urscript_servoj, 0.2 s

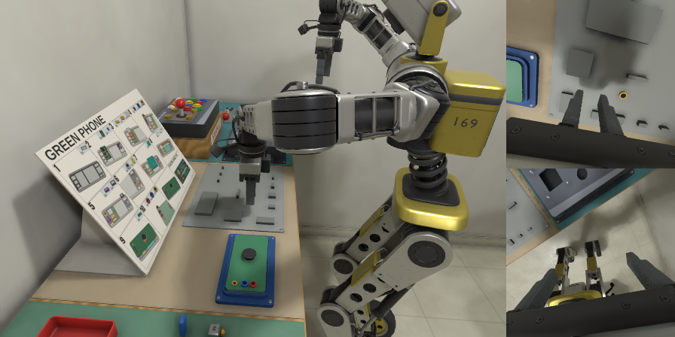R joints 125 50 -90 125 -56 99 -103, 299 -165 272, 0 0 -100, 0 -100 0, 110. L joints 106 60 -120 120 89 -72 75, 373 251 47, 0 0 -100, 30 -95 0, 25. Torso joints 410. Base. Camera 118 894 496, 32 -82 -47, -93 -37 2
servoj([2.1788, 0.8734, -1.5736, 2.1737, -0.9824, 1.7217, -1.7957]) # right
rq_move(0) # right
servoj([1.8487, 1.0490, -2.0923, 2.0874, 1.5545, -1.2625, 1.3122]) # left
rq_move(197) # left
set_torso([0.410])
set_base([0.000, 0.000, 0.0000])

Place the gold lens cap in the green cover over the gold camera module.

servoj([2.1767, 0.8740, -1.5750, 2.1773, -0.9846, 1.7186, -1.7941]) # right
servoj([1.8091, 0.9036, -2.0584, 2.0352, 1.5713, -1.2343, 1.4023]) # left
set_torso([0.411])
set_base([0.000, 0.000, 0.0003])
